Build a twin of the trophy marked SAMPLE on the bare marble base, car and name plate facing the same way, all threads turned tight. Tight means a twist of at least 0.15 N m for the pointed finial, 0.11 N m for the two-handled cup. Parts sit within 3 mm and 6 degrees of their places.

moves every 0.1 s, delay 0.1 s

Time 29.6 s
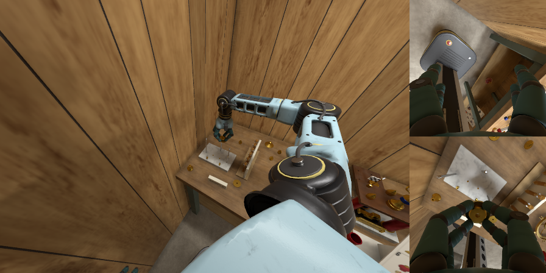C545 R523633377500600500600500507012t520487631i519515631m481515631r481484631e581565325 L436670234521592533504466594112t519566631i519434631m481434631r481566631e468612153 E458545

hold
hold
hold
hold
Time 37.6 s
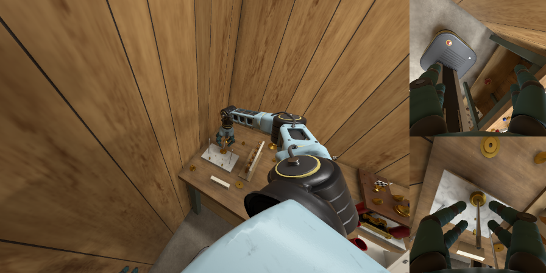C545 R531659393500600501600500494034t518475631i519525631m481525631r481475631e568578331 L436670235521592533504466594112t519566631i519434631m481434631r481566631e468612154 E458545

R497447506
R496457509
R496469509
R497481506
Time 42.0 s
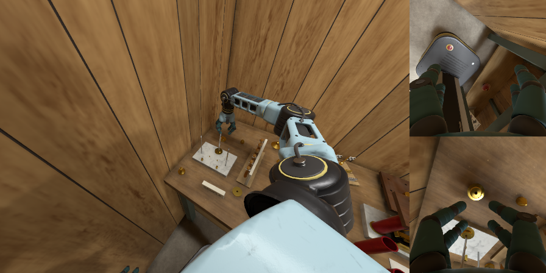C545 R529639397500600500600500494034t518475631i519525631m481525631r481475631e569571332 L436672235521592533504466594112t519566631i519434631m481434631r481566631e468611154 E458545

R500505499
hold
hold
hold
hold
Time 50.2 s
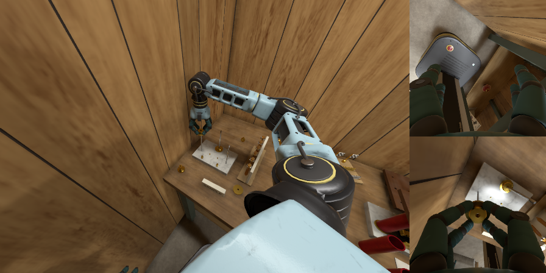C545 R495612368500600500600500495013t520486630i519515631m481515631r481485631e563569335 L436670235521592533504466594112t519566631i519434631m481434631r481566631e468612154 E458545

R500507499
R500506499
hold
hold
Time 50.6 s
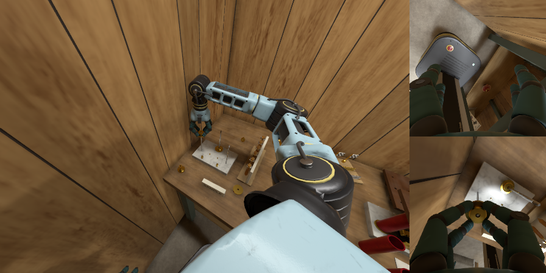C545 R495615368500600500600500495013t520486630i519515631m481515631r481485631e563570335 L436670235521592533504466594112t519566631i519434631m481434631r481566631e468612154 E458545

hold
hold
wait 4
R501506499
R501513499
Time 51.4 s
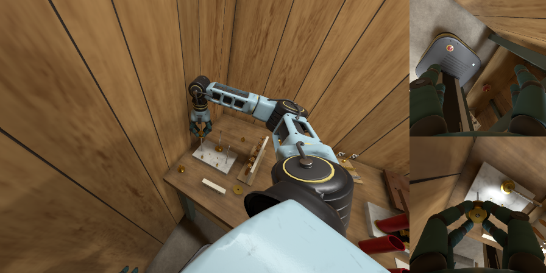C545 R495615368500600500600500495013t520486630i519515631m481515631r481485631e563570335 L436670235521592533504466594112t519566631i519434631m481434631r481566631e468612154 E458545

R501524499
R500532498
R500538498
R500539498
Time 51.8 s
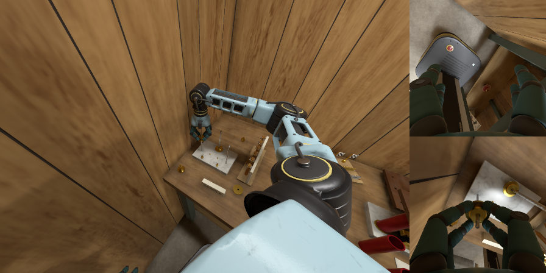C545 R495623368500600500600500495013t520486630i519515631m481515631r481485631e564572335 L436670235521592533504466594112t519566631i519434631m481434631r481566631e468612154 E458545

R500533499
R500525499
R501514499
hold
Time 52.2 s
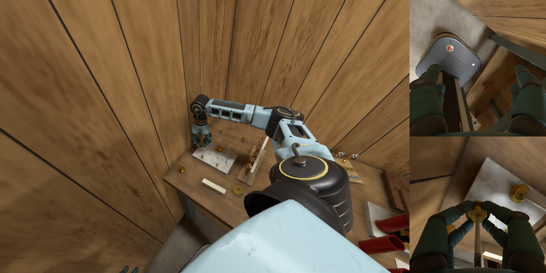C545 R495634368500600500600500495013t520486630i519515631m481515631r481485631e563575334 L436670235521592533504466594112t519566631i519434631m481434631r481566631e469612154 E458545

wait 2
Ri500484493
Rt499505498i500489496m500490496r500511496
Rt499497500i500500499m500500499r500500499
Rt499491501i500508500m500508500r500492500
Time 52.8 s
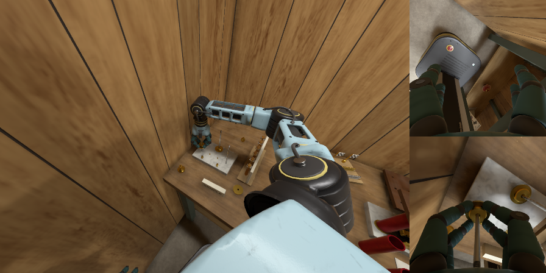C545 R495635368500600500600500495014t520486630i519515631m481515631r481485631e564575334 L436670235521592533504466594112t519566631i519434631m481434631r481566631e469612154 E458545

Rt499490501i500509500m500510500r500491500
Ri500508501
Rt500497500i500504500m500504500
hold
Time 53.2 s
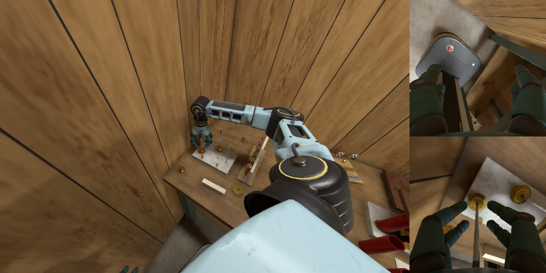C545 R496635368500600500600500495031t519476631i519523631m481524631r481477631e564575334 L436670235521592533504466594112t519566631i519434631m481434631r481566631e468612154 E458545

hold
R500495498
R500488498
R501476498
R502464498
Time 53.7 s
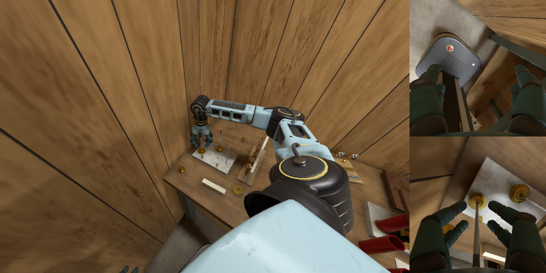C545 R496633368500600500600500495032t519475631i519524631m481524631r481476631e564575334 L436670235521592533504466594112t519566631i519434631m481434631r481566631e468612154 E458545

R501453498
R501446499
R499445499
R499450500
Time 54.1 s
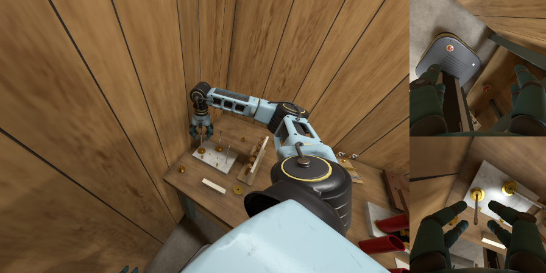C545 R496618368500600500600500495033t519475631i519524631m481524631r481476631e565571334 L436670235521592533504466594112t519566631i519434631m481434631r481566631e468612154 E458545

R498462500
R499474500
R499486499
hold
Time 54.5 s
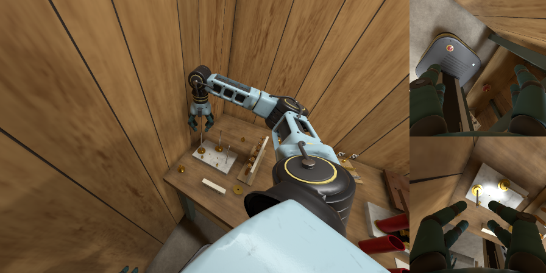C545 R496606368500600500600500495033t519475631i519524631m481524631r481476631e563568336 L436670235521592533504466594112t519566631i519434631m481434631r481566631e469612154 E458545

hold
hold
B500500499
B497499490
B491499473
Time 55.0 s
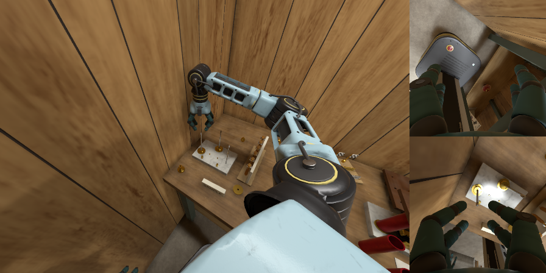C545 R495605368500600500600500495033t519475631i519524631m481524631r481476631e562568336 L436670235521592533504466594112t519566631i519434631m481434631r481566631e469612154 E458545

B485498454
B481498442
B480497437
B481498440
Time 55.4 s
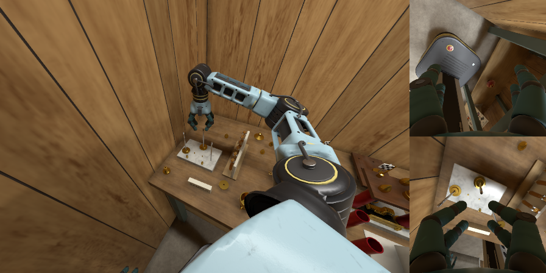C545 R496605368500600500600500495033t519475631i519524631m481524631r481476631e559568337 L436670235520592533504465594112t519566631i519434631m481434631r481566631e469612154 E458545

B484498451
B490499468
B495499485
B496498485
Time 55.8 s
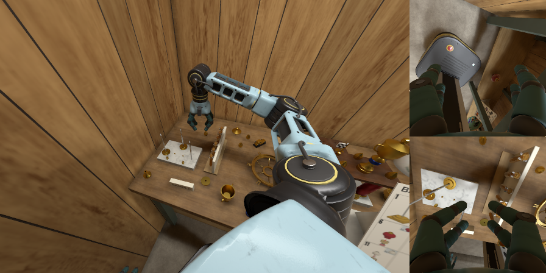C545 R495605368500600500600500495033t519475631i519524631m481524631r481476631e561568337 L436670235520592533504465594112t519566631i519434631m481434631r481566631e468612155 E458545

B491496471
B486494452
B482493440
B481492437
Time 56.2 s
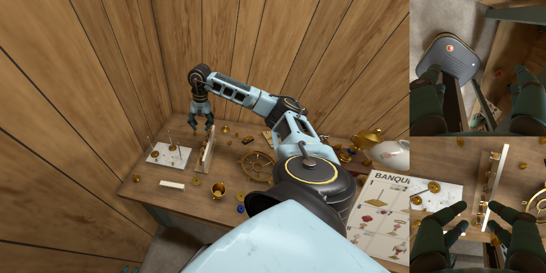C545 R496605368500600500600500495033t519475631i519524631m481524631r481476631e560568337 L437670234521592533504466594112t519566631i519434631m481434631r481566631e470612153 E458545

B483493442
B487494453
B492497470
hold
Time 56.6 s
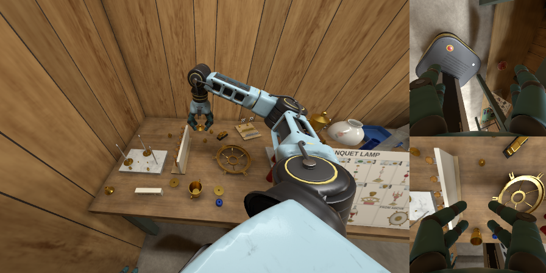C545 R495605368500600500600500495033t519475631i519524631m481524631r481476631e560568337 L436670235520592533504466594112t519566631i519434631m481434631r481566631e468612154 E458545

hold
hold
hold
hold
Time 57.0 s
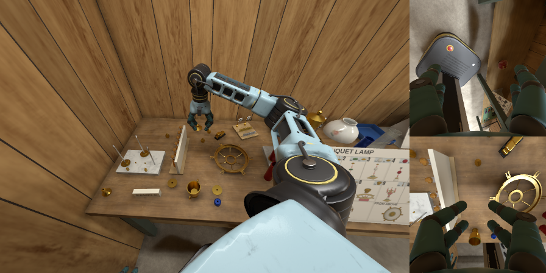C545 R495605368500600500600500495033t519475631i519524631m481524631r481476631e563568336 L436670235521592533504466594112t519566631i519434631m481434631r481566631e469612154 E458545

hold
hold
hold
R505501502500502500500
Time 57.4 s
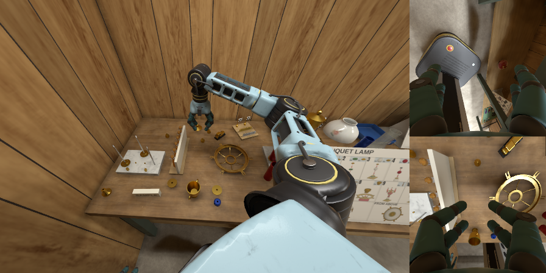C545 R495605368500600500600500495033t519475631i519524631m481524631r481476631e562568336 L436670235521592533504466594112t519566631i519434631m481434631r481566631e468612154 E458545

R511503506501505501500
R523508513501511501500
R534513520502517502500
R544517526502521502500
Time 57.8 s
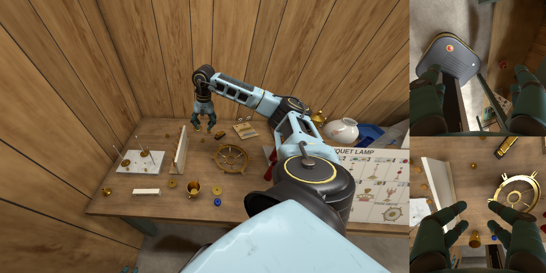C545 R500607371499600501599501488033t519475631i519524631m481524631r481476631e565567335 L436670235521592533504466594112t519566631i519434631m481434631r481566631e469612154 E458545

R550519530502524503500
R552520532502525503500
R553520533503526503500
R553521532503526502500
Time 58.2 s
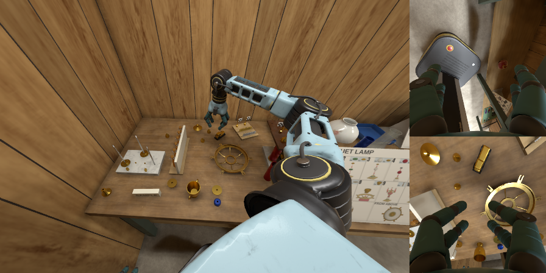C545 R516614381496600503592505461033t519475631i519524631m481524631r481476631e574565330 L436670235521592533504466594112t519566631i519434631m481434631r481566631e468612154 E458545

R553520532503526502500
R554520532503526502500
R553520532503526502500
R553520533503526502500
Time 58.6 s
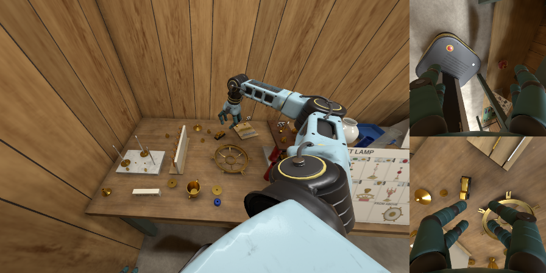C545 R534621393495600507576508435033t519475631i519524631m481524631r481476631e580563327 L436670235521592533504466594112t519566631i519434631m481434631r481566631e468612154 E458545

R553521532503526502500
R553521532503526503500
R552521532503526502500
R548521530503524502500
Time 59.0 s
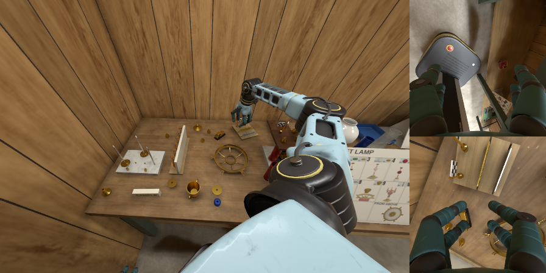C545 R552628404494599510553512416033t519475631i519524631m481524631r481476631e581564327 L436670235521592533504466594112t519566631i519434631m481434631r481566631e468612154 E458545

R542522526503521501500
R528521517503514501500
R515518509502508500500
R505512502
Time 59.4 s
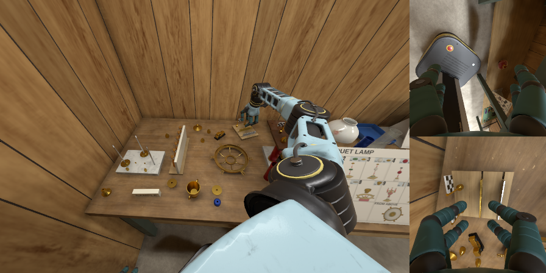C545 R565636413494599514532515407033t519475631i519524631m481524631r481476631e575568329 L436670235520592533504466594112t519566631i519434631m481434631r481566631e468612154 E458545

hold
hold
hold
hold
Rt500505500i500495500m500491500r500505500
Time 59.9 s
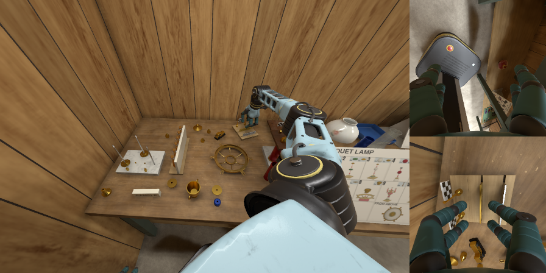C545 R566638413495599515531515406033t519475631i519524631m481524631r481476631e574570330 L436670235521592533504466594112t519566631i519434631m481434631r481566631e468612154 E458545

hold
Rt500505500m500496500
Rt500505500i500496500m500496500r500505500
Rt500505500i500496500r500505500
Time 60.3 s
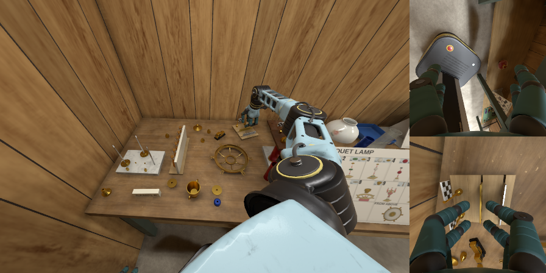C545 R566638413495599515531515406023t519481631i519520631m481518631r481480631e574570330 L436670235521592533504466594112t519566631i519434631m481434631r481566631e468612154 E458545

Rt500501500i500499500m500499500r500501500
Rt500503499i500494499m500494499r500506499
Rt500501500i500498500m500499500r500502500
R500500499t500504499i500495498m500495498r500505498
R500502499t500499500i500501500m500501500r500499500
